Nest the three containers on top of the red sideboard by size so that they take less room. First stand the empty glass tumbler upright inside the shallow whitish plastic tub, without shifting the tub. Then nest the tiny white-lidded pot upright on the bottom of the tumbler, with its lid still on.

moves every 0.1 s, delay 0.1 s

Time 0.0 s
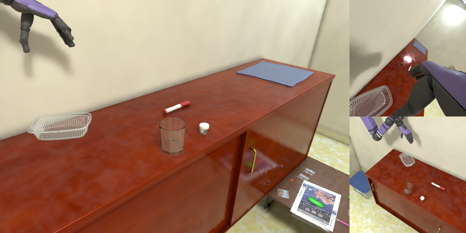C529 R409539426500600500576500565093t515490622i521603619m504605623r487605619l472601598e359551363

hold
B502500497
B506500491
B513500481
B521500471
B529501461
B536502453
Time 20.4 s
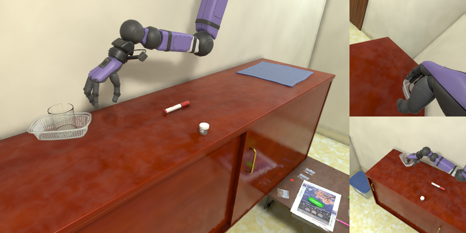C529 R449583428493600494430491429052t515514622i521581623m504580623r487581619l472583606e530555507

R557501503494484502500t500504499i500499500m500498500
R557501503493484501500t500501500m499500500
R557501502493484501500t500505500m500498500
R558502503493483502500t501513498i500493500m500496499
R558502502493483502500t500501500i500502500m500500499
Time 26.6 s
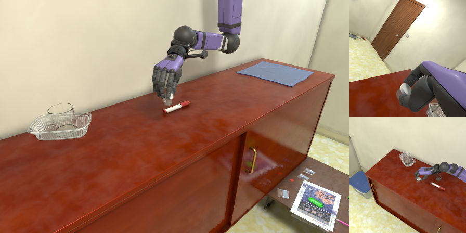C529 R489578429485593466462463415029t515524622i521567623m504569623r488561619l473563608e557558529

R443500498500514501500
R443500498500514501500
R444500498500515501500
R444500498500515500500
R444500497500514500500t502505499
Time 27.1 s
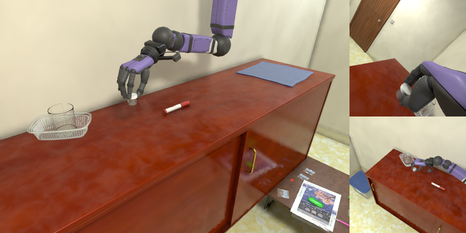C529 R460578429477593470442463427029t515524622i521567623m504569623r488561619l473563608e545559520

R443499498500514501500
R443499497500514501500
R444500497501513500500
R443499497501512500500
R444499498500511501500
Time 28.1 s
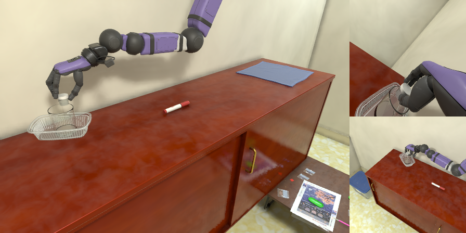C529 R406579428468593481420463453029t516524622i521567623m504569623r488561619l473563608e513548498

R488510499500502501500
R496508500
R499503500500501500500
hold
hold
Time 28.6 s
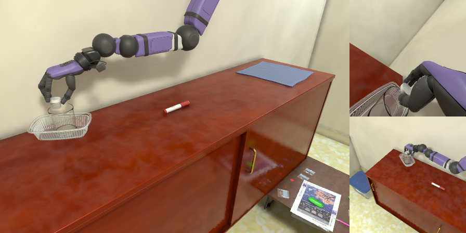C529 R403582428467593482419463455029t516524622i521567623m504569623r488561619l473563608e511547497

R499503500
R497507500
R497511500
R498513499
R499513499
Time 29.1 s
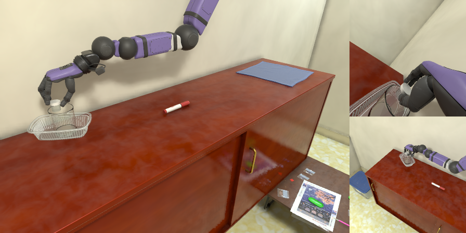C529 R402585428468593482419463455029t516524622i521567623m504569623r488561619l473563608e510546497

R498510499
R498507499t500504499
R498505499
R498503499
R498502499
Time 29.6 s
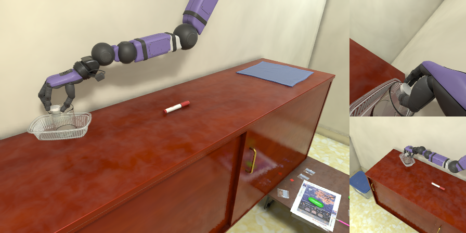C529 R401589427468593482419463455029t515524622i521567623m504569623r488561619l473563608e509546496

R498500499
R498500499
hold
hold
hold
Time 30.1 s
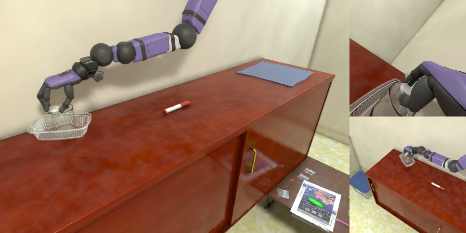C529 R401589427467593482419463455029t515524622i521567623m504569623r488561619l473563608e508545496

R499500500t500503500i500497500
R498500499t500501500i500499500
R497500499t500499500i500501500m500501500r500501500l500501500
R497500498t500498500i500502500m500503500r500503500l500503500
R497500499t500497500i500504500m500504500r500504500l500504500
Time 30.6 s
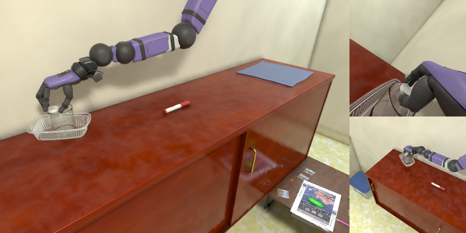C529 R400589426467593482419463455032t515522622i521568623m504570623r488562619l473564608e507544495

R497501498i500503500
R497502499501500498500
R498504499503500496500
R498505499504500494500t501500499
R498508498505500492500
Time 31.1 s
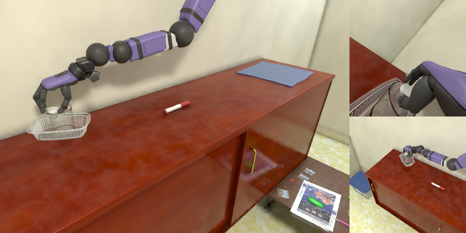C529 R399591426472595485417468454037t515519622i521571623m504573623r487565620l473567608e504542493

R497510498505500490500
R497511499506500490500
R498512499506500490500t500501500
R498512499506500491500
R498507499503500494500
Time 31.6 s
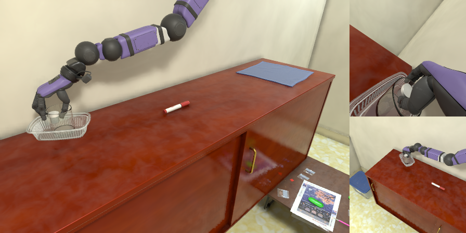C529 R398597426488599494413487452038t516519622i521571623m504573623r487565620l473567608e496534488

hold
R501501500
hold
hold
hold
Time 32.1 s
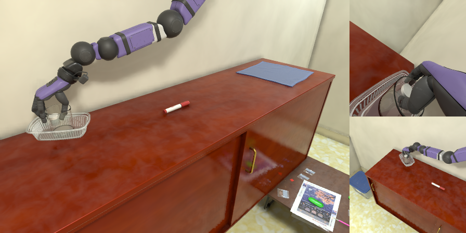C529 R398597425491599495413489452037t516520622i521571623m504573623r487565620l473567608e495533487

R499501500502500498500
R499503500503500495500
R498503498504500493500i500501500l500501500
R498503499504500493500
R498502499504500493500
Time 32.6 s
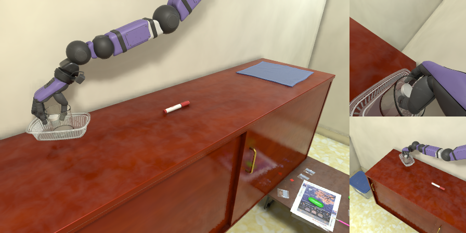C529 R398599425499600499413498451038t516520622i521572623m504573623r488565620l472568608e489526484

R499502500504500494500
R500501500502500496500
hold
hold
hold
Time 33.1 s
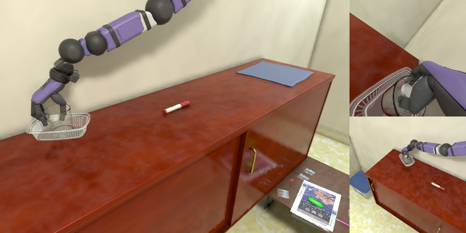C529 R398599425505600502413505451038t516520622i521572623m504573623r487565620l472568608e485520482

hold
hold
R500502500e499502499
R500508500e499507499
R500515500e499514499
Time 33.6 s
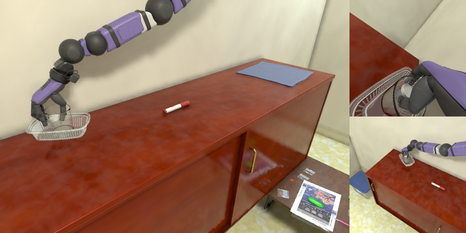C529 R398601425505600502413505451038t516520622i521572623m504573623r487565620l472568608e485521482

R500517500e499517499
R499512500r500501500l500501500e500514500
Rt499501500i500501500r500503500l500503500
Rt499502500r500507500l500505500
Rl500505500
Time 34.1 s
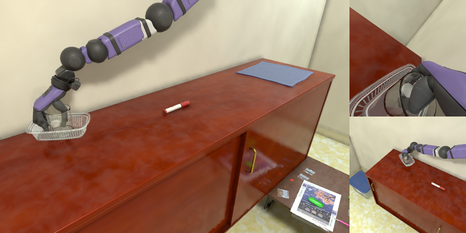C529 R398605425504600502413505451038t515520622i521573623m504573623r487568620l472570608e485526482

Rt500503500
hold
hold
R500501500t500502500
hold
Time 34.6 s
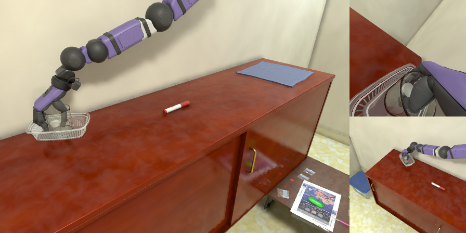C529 R398606425505600502413505451036t515522622i521573623m504573623r487572620l472574608e485526482

R500501500
Rt499500500
R501501500
R503500501
R505500502
R505500502t500497500i500502500m500502500r500503500l500503500
R504501502t500495500i500504500m500505500r500505500l500505499
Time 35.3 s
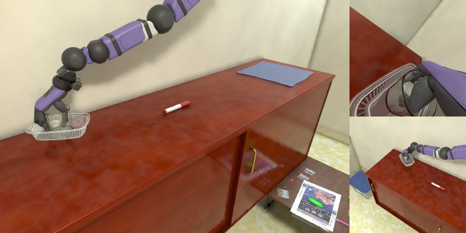C529 R399606426504600502413505452036t515523622i521573623m504573623r487572620l472574608e487530483

R504500502m500504500
hold
R501499500t501498500
R500496499
R500492500
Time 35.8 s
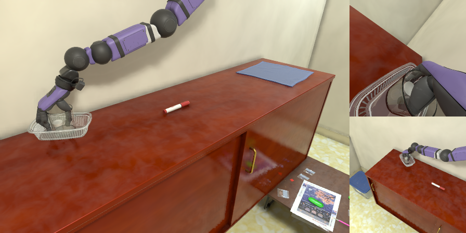C529 R400606426505600502413505451044t515518622i521577623m504577623r487577620l472579607e489532484

R500485500t500501500
R500478500t500501500
R500469500
R501462501t500498500i500502500m500502500r500502500l500502500
R501455501t500489500i500510500m500510500r500511500l500509498
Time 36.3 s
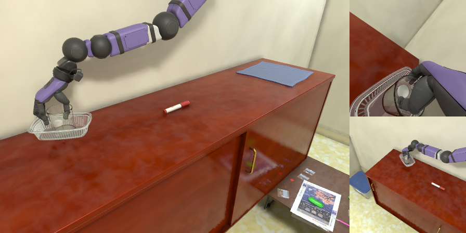C529 R400595427504600502413505451044t515518622i521577623m504577623r487577620l472579607e491535485

R503455501t500487500i500513499m500513500r500513500l501509498
R506460502l500508498
R508466504l500505498
R509475505
R508481504
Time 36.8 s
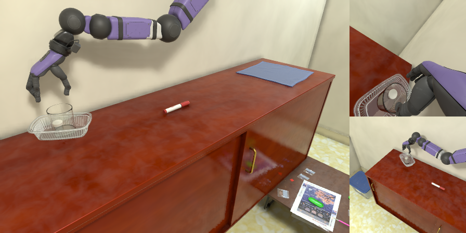C529 R403575428504600502413505451070t515506622i521590623m504590623r487590620l472589604e494537486

R505490502
hold
R500500500
hold
hold
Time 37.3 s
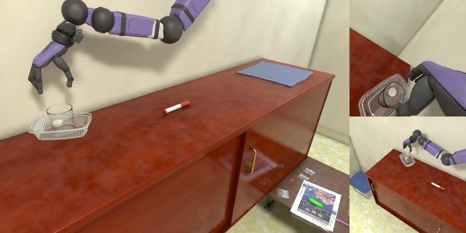C529 R405571428504600502413505451070t515505622i521590623m504590623r487590620l472590604e494537485

hold
hold
hold
hold
hold
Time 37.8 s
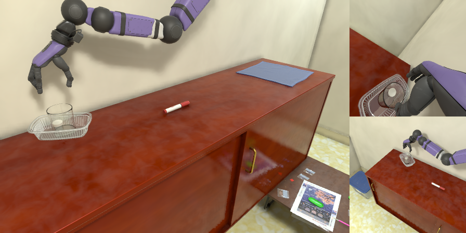C529 R405571428504600502413505451070t515505622i521590623m504590623r487590620l472590604e494537485

hold
hold
hold
hold
hold
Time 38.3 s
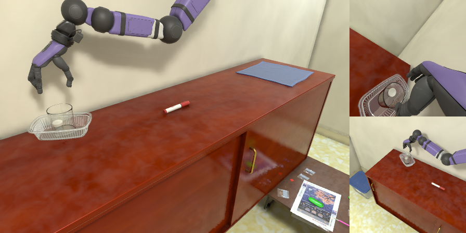C529 R405571428504600502413505451070t515505622i521590623m504590623r487590620l472590604e494537485

done
